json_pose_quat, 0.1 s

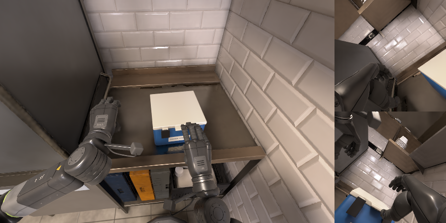R 350 -97 1053, 91 5 -41, 41 2 91, 65, tips 15 6 124, 21 87 126, 4 87 126, -12 87 121, -27 89 109. L 436 133 1094, 68 0 -73, -73 0 -68, 60, tips 15 -9 124, 21 -84 125, 4 -84 125, -12 -85 122, -27 -87 109. Base. Head -6 46. Camera 70 -7 1476, 69 -7 -72, -10 -100 0
{"right": {"position": [0.350, -0.097, 1.053], "rotation": [0.373, 0.577, 0.608, 0.397], "gripper": 0.065, "thumb": [0.015, 0.006, 0.124], "index": [0.021, 0.087, 0.126], "middle": [0.004, 0.087, 0.126], "ring": [-0.012, 0.087, 0.121], "little": [-0.027, 0.089, 0.109]}, "left": {"position": [0.436, 0.133, 1.094], "rotation": [0.259, -0.657, 0.658, -0.260], "gripper": 0.060, "thumb": [0.015, -0.009, 0.124], "index": [0.021, -0.084, 0.125], "middle": [0.004, -0.084, 0.125], "ring": [-0.012, -0.085, 0.122], "little": [-0.027, -0.087, 0.109]}, "base": [0.000, 0.000, 0.000], "head": [-0.098, 0.798]}

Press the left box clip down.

{"done": true}
